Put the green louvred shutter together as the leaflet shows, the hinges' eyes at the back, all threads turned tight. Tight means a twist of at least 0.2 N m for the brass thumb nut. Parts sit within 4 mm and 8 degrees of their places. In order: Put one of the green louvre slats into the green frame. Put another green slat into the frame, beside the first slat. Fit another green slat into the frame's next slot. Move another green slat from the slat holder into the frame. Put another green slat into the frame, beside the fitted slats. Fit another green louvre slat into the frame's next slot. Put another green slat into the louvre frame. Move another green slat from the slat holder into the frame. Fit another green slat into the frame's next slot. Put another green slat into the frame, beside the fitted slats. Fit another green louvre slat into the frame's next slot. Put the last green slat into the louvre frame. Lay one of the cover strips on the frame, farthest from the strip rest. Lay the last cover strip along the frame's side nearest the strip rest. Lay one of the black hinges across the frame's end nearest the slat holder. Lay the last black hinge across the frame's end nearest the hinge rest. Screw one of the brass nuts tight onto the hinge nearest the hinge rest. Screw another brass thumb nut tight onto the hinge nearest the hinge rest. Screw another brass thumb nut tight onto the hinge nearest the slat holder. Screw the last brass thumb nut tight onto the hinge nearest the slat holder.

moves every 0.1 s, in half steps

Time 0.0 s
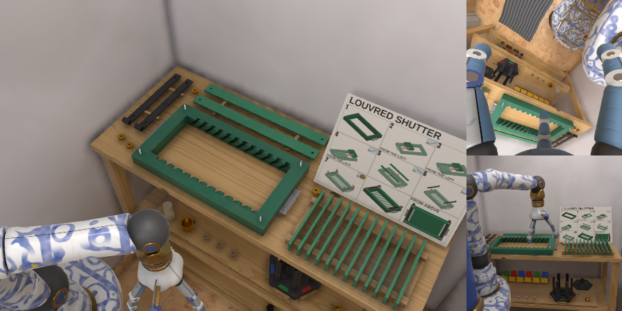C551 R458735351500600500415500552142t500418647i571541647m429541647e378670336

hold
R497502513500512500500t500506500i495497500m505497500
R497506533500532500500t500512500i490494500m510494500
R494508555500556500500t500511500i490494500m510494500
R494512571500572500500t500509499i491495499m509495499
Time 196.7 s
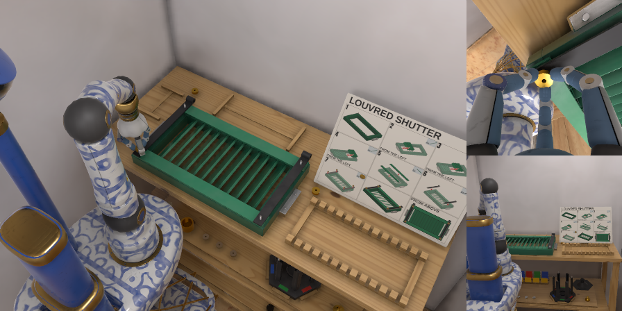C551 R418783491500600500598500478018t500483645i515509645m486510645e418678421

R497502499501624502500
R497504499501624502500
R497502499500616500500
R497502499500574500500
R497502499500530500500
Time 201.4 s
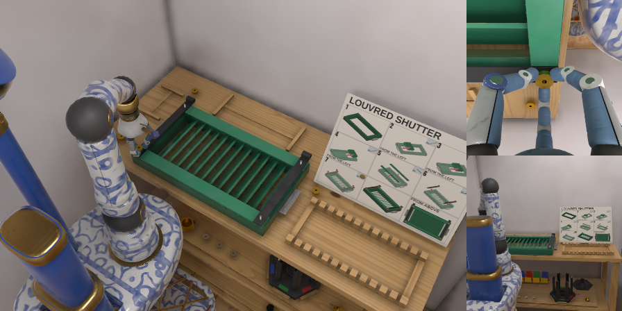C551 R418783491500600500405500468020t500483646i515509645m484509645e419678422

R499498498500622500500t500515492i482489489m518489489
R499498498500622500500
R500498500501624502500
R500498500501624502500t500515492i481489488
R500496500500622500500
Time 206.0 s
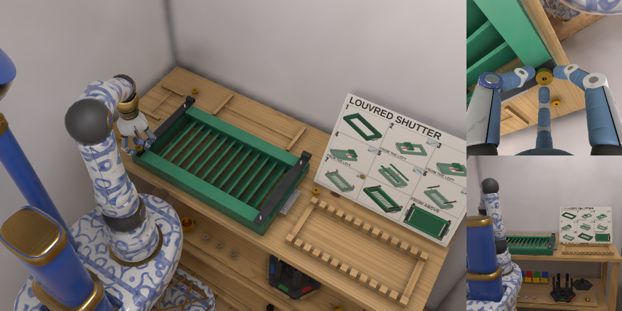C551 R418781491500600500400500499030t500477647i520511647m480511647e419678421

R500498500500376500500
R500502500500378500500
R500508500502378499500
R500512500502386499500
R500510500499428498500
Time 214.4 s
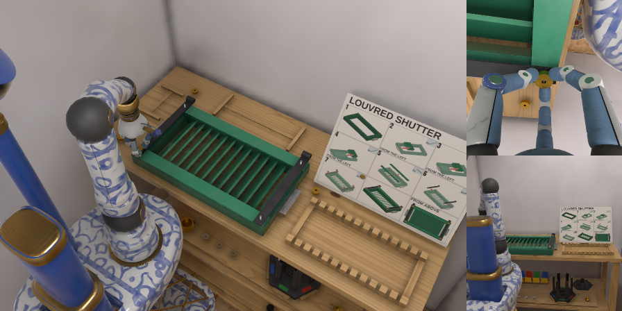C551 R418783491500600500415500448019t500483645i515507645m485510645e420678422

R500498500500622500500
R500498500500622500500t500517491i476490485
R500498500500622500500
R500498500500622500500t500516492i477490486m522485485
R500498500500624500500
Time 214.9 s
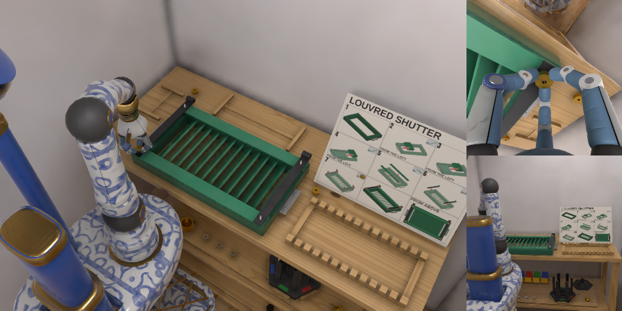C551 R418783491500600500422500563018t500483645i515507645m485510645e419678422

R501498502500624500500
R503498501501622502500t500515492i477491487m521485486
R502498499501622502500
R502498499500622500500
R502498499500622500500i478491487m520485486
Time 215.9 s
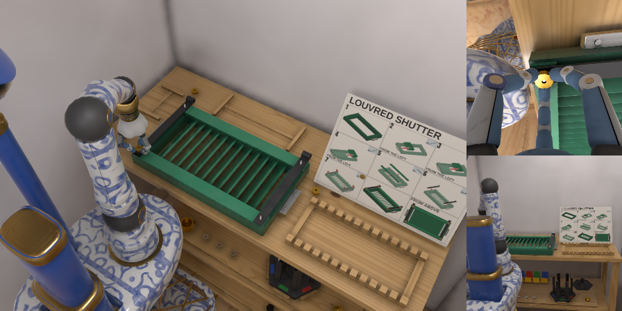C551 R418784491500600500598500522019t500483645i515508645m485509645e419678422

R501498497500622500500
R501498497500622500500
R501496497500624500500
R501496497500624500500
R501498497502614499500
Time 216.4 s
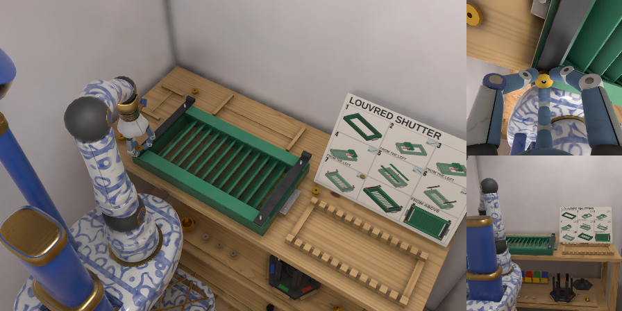C551 R419784491500600500563500422019t500483645i515508645m485509645e419678422

R499498498502572499500
R499496498500528500500
hold
hold
R499494498t500512494i483493491m517489490
R499492498500492500500t500504498i494498497m506496497
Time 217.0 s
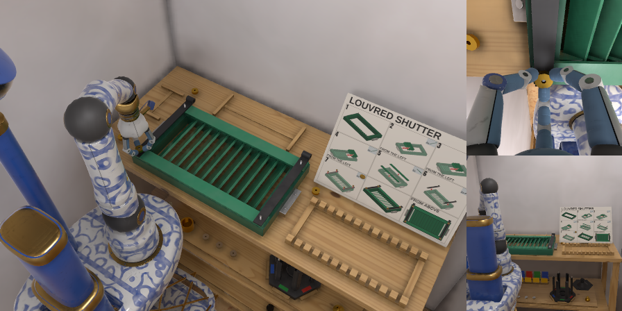C551 R419783491500600500544500410019t500482645i515508645m484509646e418678422

R499486498500452500500t500499500i501500500m499500500
R499482498500408500500t500499500i501501500m499501500
R499486498500386500500t500499500i501501500m499501500
R500498500500382500500t500498500i503502500m498502500
R500502500500382500500t500497500m497502500
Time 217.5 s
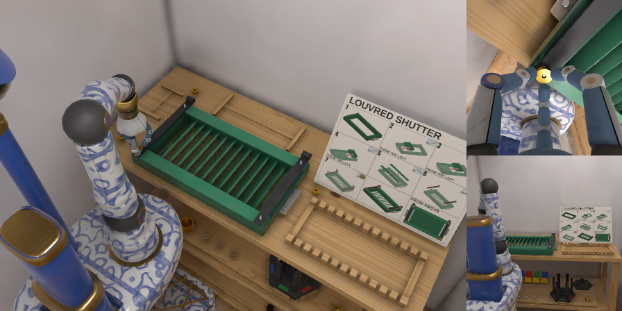C551 R418781491500600500594500466024t500480646i516509645m483510646e418678420

R502500499500382500500t500498501i503502501
R500498500500382500500t500498501m498501501
R500500500499382498500i502501501
R500500500499382498500
R500500500500382500500
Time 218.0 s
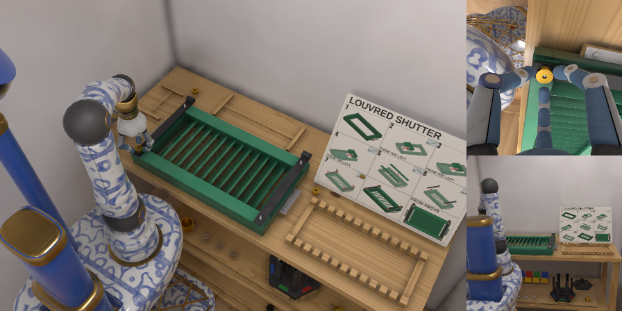C551 R418781491500600500574499567030t500477647i520511646m480511647e418678420

R500500500500382500500
R500500500500382500500
R500500500499382498500
R502500499499382498500
R500500500499382498500
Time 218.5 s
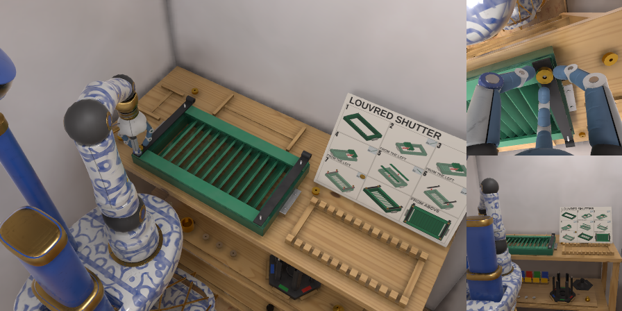C551 R418781491500600500476500597030t500477647i520511646m480511647e419678420

R500498500500382500500
R501498502500382500500
R500500500499382498500
R500500500499382498500
R500500500500382500500
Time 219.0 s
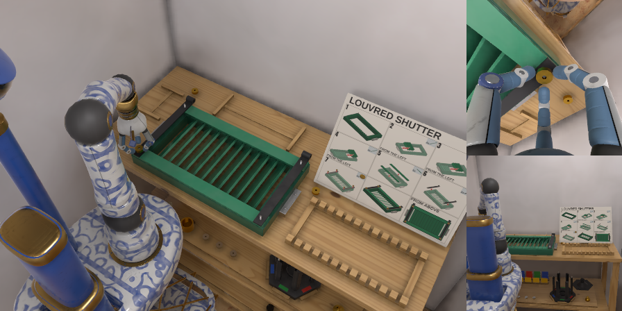C551 R418781491500600500403500524030t500477647i520511646m480511647e419678420

R500500500500382500500
R500502500499382498500
R500508500499382498500
R500514500500390500500
R500510500500430500500
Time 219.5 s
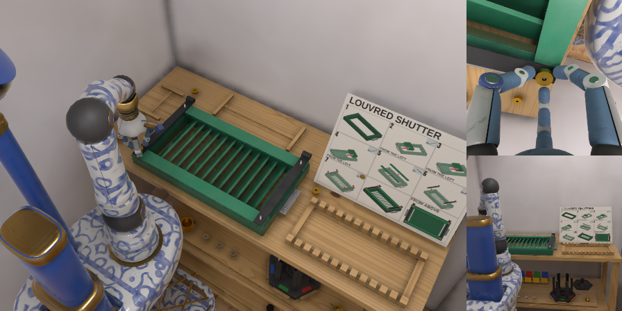C551 R418783491500600500431500427030t500477647i520511646m480511647e420678422

R502504499500474500500
R500500500
hold
Rt500503500i498499500m503499500
Rt500505500i496498500m505497500
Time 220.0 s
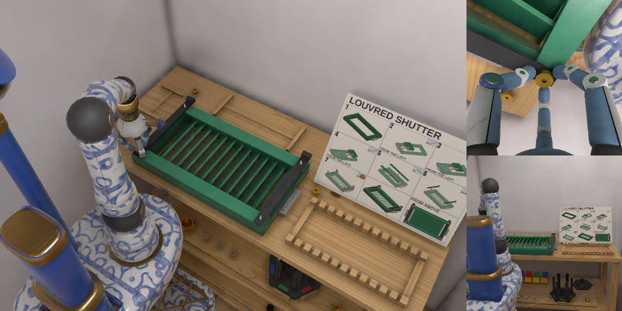C551 R418783491500600500440500420028t500479647i519511647m481511647e420678422

hold
Rt500507497i490494496m510494495
Rt500512494i484491491m516491490
Rt500510495i488493493m513492492
R502498499t500508496i490494494m511493494
Ri490494495
R502498499500508500500t500509496m512493494
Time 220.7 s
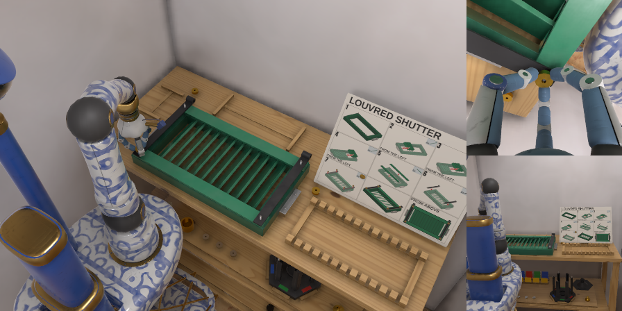C551 R418783491500600500440500420020t500482646i515509646m484509646e420678422

R500498500500550500500t500512495i487492493m515491492
R500498500500594500500t500513494i484491491m518489490
R502498499500616500500t500515492i482490489m519488488
R502498499500622500500t500514493i483490490m518489489
R502498499500622500500
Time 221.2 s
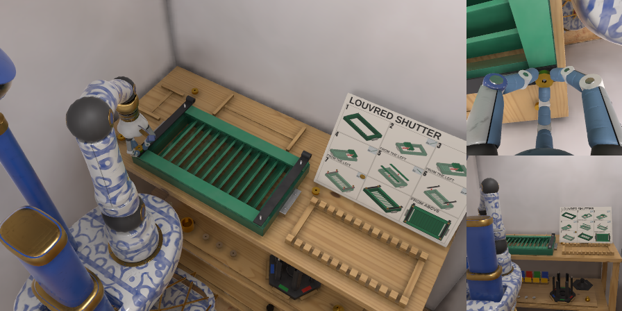C551 R418783491500600500403500475019t500483646i515509645m484509646e420678422

R502498499500622500500
R499498498500622500500
R499496498501622502500
R502496499501622502500
R502498499500622500500
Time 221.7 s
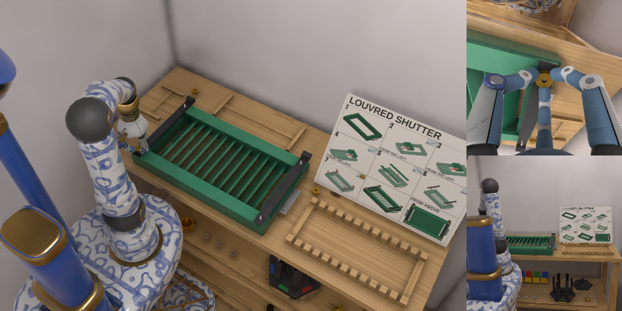C551 R418783491500600500444500583019t500483646i515509646m485510646e419678422

R500498500500622500500t500513494m517488490
R500496500500622500500
R499496498500622500500
R499498498500622500500
R500498500501622502500t500513494i484491491m516489490
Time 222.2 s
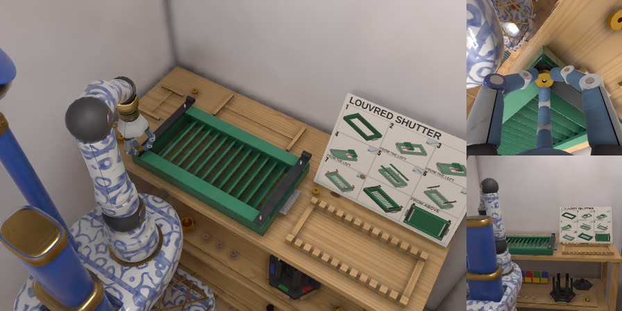C551 R418784491500600500550500587019t500483646i515509646m485509646e419678422

R500496500501622502500
R500496500500622500500t500512494i485492491m515489491
R500498500500622500500i485492492
R500498500502622499500m514490491
R500496500502622499500
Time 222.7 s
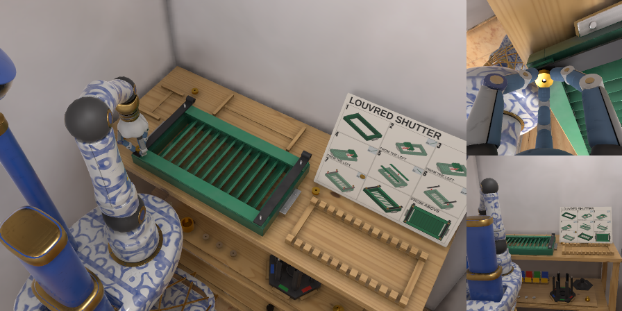C551 R418784491500600500600500494019t500482646i515509646m484509646e419678422

R500496500500622500500
R500496500501614502500
R502496499500572500500
R502496499500528500500
hold
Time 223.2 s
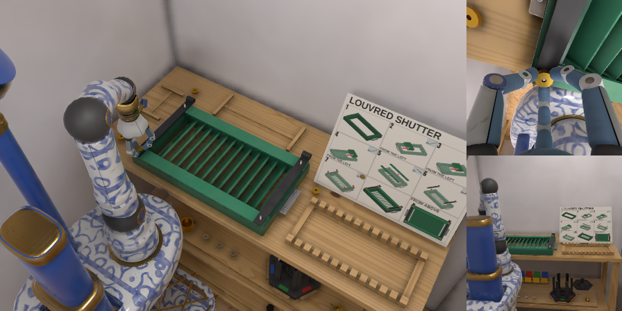C551 R418784491500600500567500426020t500482646i516508646m485509646e418678422

hold
R500494500t500510496i488494494m511492494
R500492500500490500500t500503498i496498498m504497498
R500486500500450500500t500499500i501500500m499500500
R500482500500406500500t500499500i501501500m499501500
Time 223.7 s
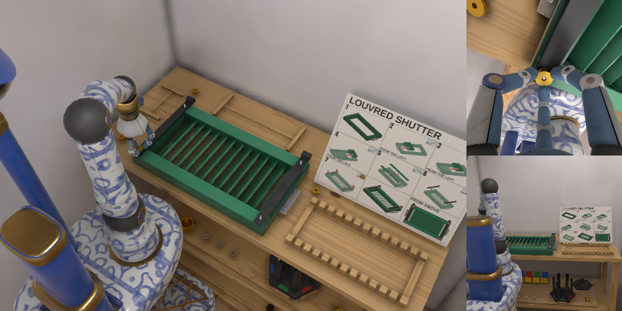C551 R418782491500600500577500436022t500481646i516509646m483509646e418678421

R500488500500384500500t500498500i502500500m499501500
R502498499500378500500t500497500i503502500m497502500
R500500500499378498500t500497500
R500502500499378498500i502502500
R500510500500378500500
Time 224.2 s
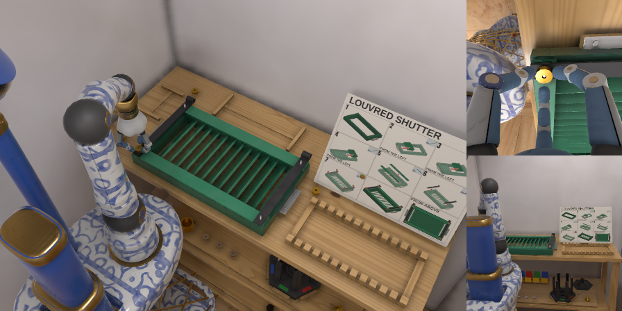C551 R418781491500600500587500549028t500478646i519511646m481511646e418678420

R500516500500386500500m499501500
R502512499500428500500t500499500
hold
R500500500500496500500
hold
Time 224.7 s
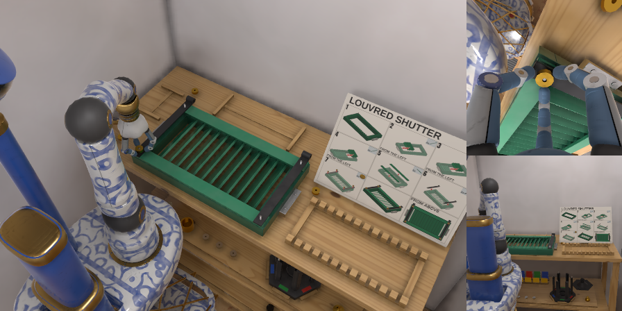C551 R418783491500600500558500581030t500477646i520511646m480512646e419678422

Rt500502500i499499500m502499500
R498500501t500504500i497498500m504498500
R496500502
Rt500504500i497498500m504498500
R500500500500504500500t500504500i497498500m499500500
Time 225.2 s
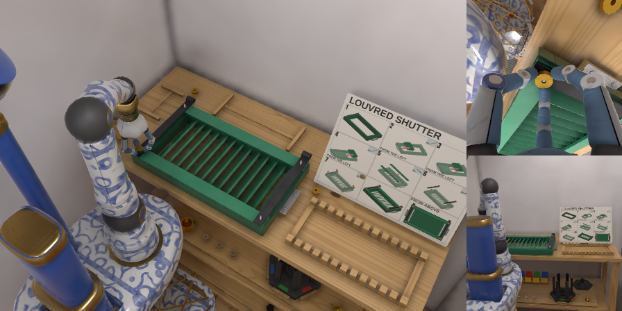C551 R418783491500600500558500581023t500481646i517509646m482510647e419678422

R501500502500524500500t500504501i496498501
R504500503500546500500t500503498i495498498m506496497
R503500501500556500500t500510494i486493492m517490492
R503500501500558500500t500518490i479489486m524486486
R500498500500558500500i481490488m520487488
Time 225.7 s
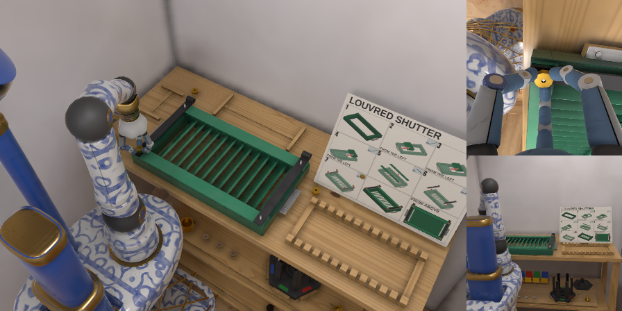C551 R419784491500600500587500549019t500482646i515507646m486510646e419678422

R500498500500558500500t500519490i478490486m520485487
R500498500500556500500t500521489i476488484m522483485
R500498500500556500500t500519490i478490486m518484487
R500498500502548499500t500520489i477489485m520483486
R500498500502538499500t500521489i475489484m521482485
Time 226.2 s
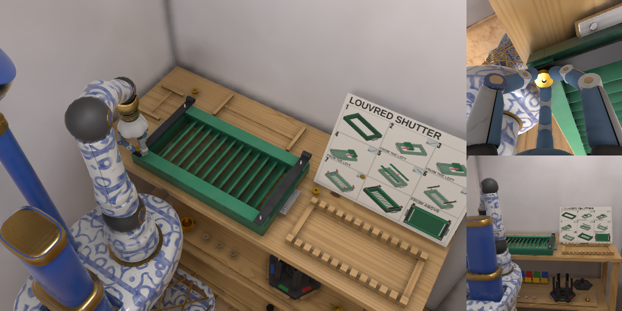C551 R418784491501600500600499504019t500482646i516506646m486510646e419678422

R501498502501532502500
R501498502501530502500i474490483m520482485
R501498502500530500500
R501498502500532500500
R501498502500532500500i473493484m519481486
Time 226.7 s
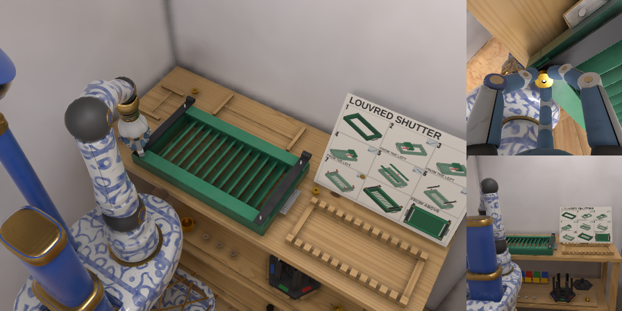C551 R418784491500600500597500476018t500483646i516504645m487511646e419678422

R502498499500532500500t500518490i476496487m516481487
R501498497500530500500t500515492i479499490m512481490
R501498497500530500500t500517491i477499488m514479488
R499498498500532500500t500519489i474498486m517477485
R499498498500532500500t500520489i472497485m517476484
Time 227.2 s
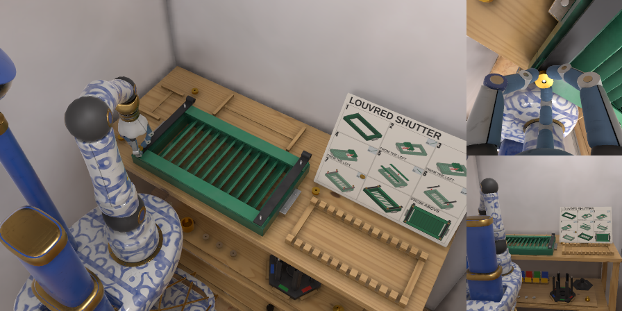C551 R418784491500600500587500450018t500483645i516503645m487512646e419678422

R501498497500532500500i472498485
R501496497502532499500m517475484
R501496497502532499500
R500498496500530500500t501519489i471500484m516474483
R501498497500518500500
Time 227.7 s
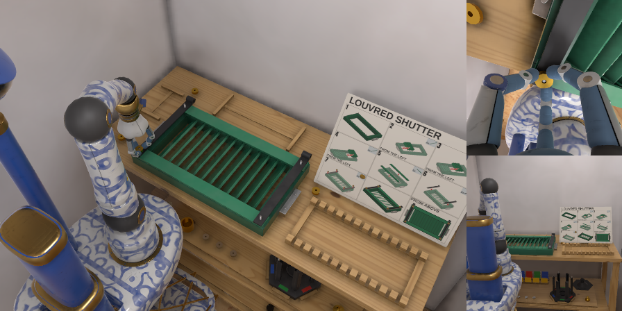C551 R418784491500600500570500429018t500483645i516503645m487511646e419678422

R501496497500508500500
Rt501519489i471502485m516473483
hold
Rt501515492i477499488m516480487
Rt500505498i492499497m505493497
Rt500499500i501500500m500501500
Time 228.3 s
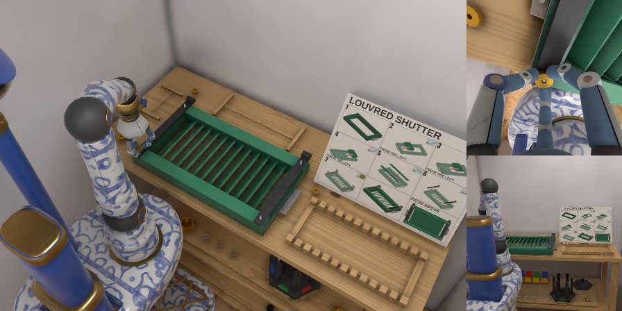C551 R418784491500600500569500428019t500483646i517503645m486511646e419678422

Rt500499500i501501500m499501500
R499498498t500499500i500502500m498501500
Rt500499500i501502500m498501500
Rt500499499i500502499
Ri500502499
hold
Ri499502500
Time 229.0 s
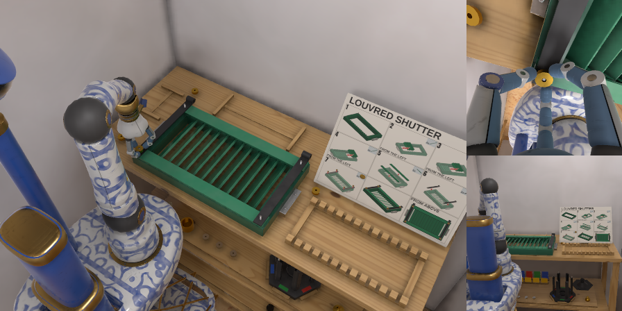C551 R418783491500600500569500428025t500479645i520505645m483513646e418678422

R500498500500492500500
R498490501500458500500
R499484503500422500500
R498496501500404500500m499500500
R500512500500408500500t500499501i501502501m498499500
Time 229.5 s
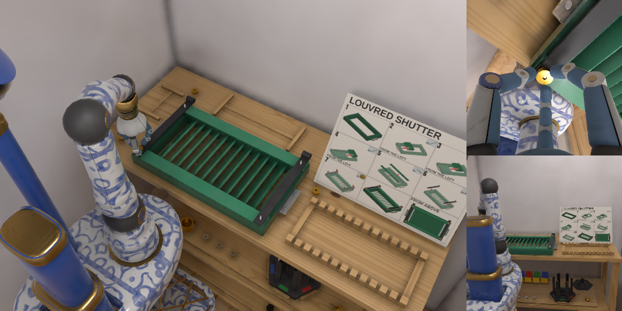C551 R418782491500600501594500467025t500479645i519507645m483513646e418678421

R500514500499442498500t500498501i501503501m497499500
R500504500500478500500i501504501
R500500500500496500500
hold
hold
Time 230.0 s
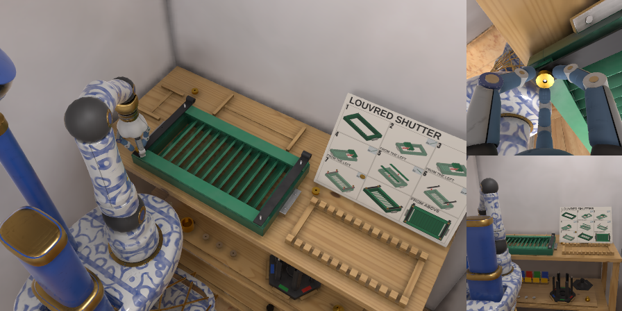C551 R418784491500600500600500493029t500478646i520511646m481512646e419678422

R501498502t500502500i498500500m501498500
R504498503t500504500i496499500m503497500
hold
R503500501500502500500t500504500i497498500m504498500
R502500499500512500500t500499500i497498500m500501500
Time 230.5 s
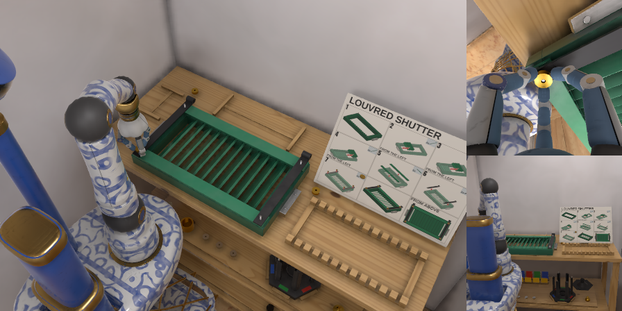C551 R418783492500600500600500491023t500481647i516509646m482510647e419678422

R504500500500524500500i497498500
R504500500500530500500i496498500
R502500499500532500500t500509497i492495496m510494496
R499500498500532500500t500518492i483491489m520488489
R499500498500532500500t500521490i480489486m523486486
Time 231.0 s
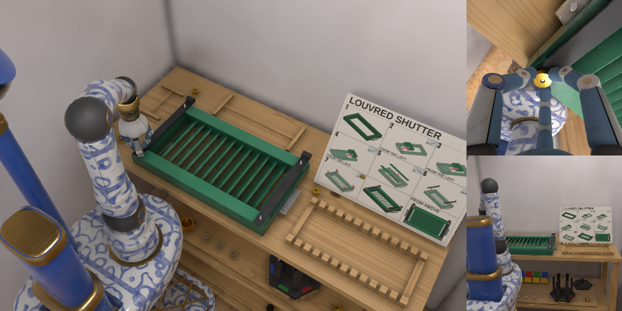C551 R419783491500600500594500467020t500480647i514507646m485511646e419678422

R500500500500530500500m520486487
R500498500500530500500t500520490i478490486m519484487
R500498500500532500500t500515493i483494490m513485491
R499498498500532500500m513483490
R499498498500532500500i482496490
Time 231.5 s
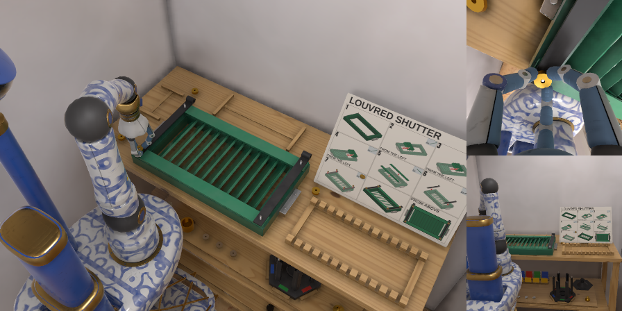C551 R419784491500600500580500439019t500481646i515504645m487513646e419678422

R500498500500532500500t500517492i478495488m515481488
R500498500500530500500t500519490i475495486m517479486
R499498498500528500500t500520489i473495484m519477484
R499498498500520500500
Ri472497484m517475484
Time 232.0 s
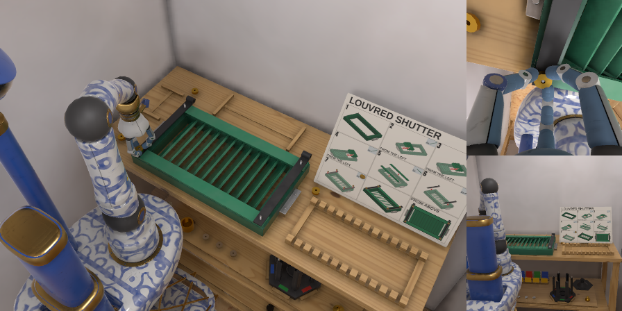C551 R419784491500600500564500423018t500482646i515502645m489514645e419678422

Rt501520489i472498484
hold
Rt501515493i478496488m516481488
Rt500505498i492499497m505493497
Rt500499500i500501500m499500500
Rt500499500i501501500m498500500
Rt500499500i501502500m498500500
Rt500498500m498500500
Rt500495500i504505500m495501500
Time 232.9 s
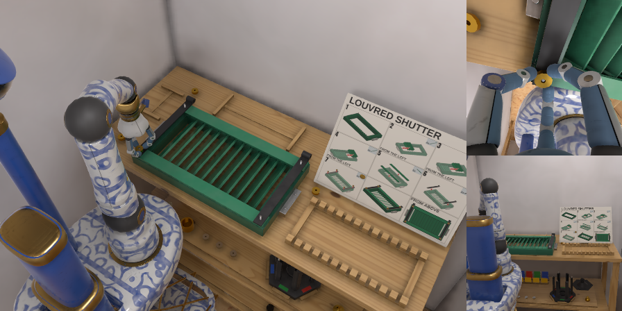C551 R419783491500600500564500423024t500479646i518503646m487515646e419678422

Rt500495500i505508501m494499501
Rt500497500i504508501m494498501
Ri501505501
R500496500m497499500
R500478500i500501500
